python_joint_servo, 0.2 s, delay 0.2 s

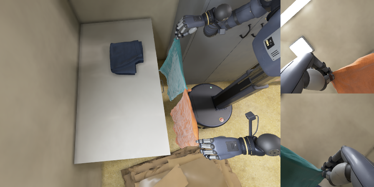R joints 34 14 -19 133 0 -95 26, 552 -156 1343, 54 3 -84, 84 -4 54, 0, tips 14 38 124, 22 50 126, 3 48 125, -13 47 122, -28 49 109. L joints 74 84 -68 115 52 -37 45, 584 379 1344, 50 -8 -86, -86 5 -50, 0, tips 23 -44 123, 23 -56 127, 6 -42 121, -12 -47 122, -28 -49 109. Torso joints 936. Base. Camera 820 363 2025, -3 -33 -94, -99 15 -2
right.servo_j([0.593, 0.241, -0.337, 2.320, -0.008, -1.656, 0.461])
right.gripper.move(0.000)
right.move_thumb(0.014, 0.038, 0.124)
right.move_index(0.022, 0.050, 0.126)
right.move_middle(0.003, 0.048, 0.125)
right.move_ring(-0.013, 0.047, 0.122)
right.move_little(-0.028, 0.049, 0.109)
left.servo_j([1.285, 1.472, -1.195, 1.999, 0.910, -0.638, 0.788])
left.gripper.move(0.000)
left.move_thumb(0.023, -0.044, 0.123)
left.move_index(0.023, -0.056, 0.127)
left.move_middle(0.006, -0.042, 0.121)
left.move_ring(-0.012, -0.047, 0.122)
left.move_little(-0.028, -0.049, 0.109)
torso.move(0.936)
base.move(0.000, 0.000, 0.000)

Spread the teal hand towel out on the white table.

right.servo_j([0.593, 0.241, -0.335, 2.322, -0.008, -1.657, 0.460])
right.move_thumb(0.021, 0.080, 0.099)
right.move_index(0.018, 0.024, 0.112)
right.move_middle(0.005, 0.036, 0.118)
right.move_ring(-0.013, 0.048, 0.122)
left.servo_j([1.285, 1.473, -1.195, 2.000, 0.909, -0.639, 0.789])
left.move_thumb(0.022, -0.080, 0.100)
left.move_index(0.018, -0.024, 0.112)
left.move_middle(0.005, -0.039, 0.119)
left.move_little(-0.028, -0.050, 0.109)
